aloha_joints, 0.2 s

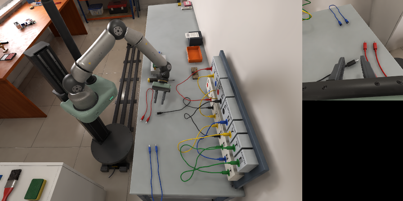R joints -66 53 -23 97 -28 68 -39, 443 232 882, 20 -79 -57, -97 -25 0, 36. Torso joints 531. Base. Camera 809 -284 1710, -39 48 -79, 84 53 -10
[-1.148, 0.933, -0.406, 1.689, -0.494, 1.189, -0.682, 0.32, 0.531, 0.000, 0.000, 0.000]

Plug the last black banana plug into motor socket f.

[-1.076, 1.001, -0.415, 1.571, -0.356, 1.312, -0.664, 0.32, 0.531, 0.000, 0.000, 0.000]
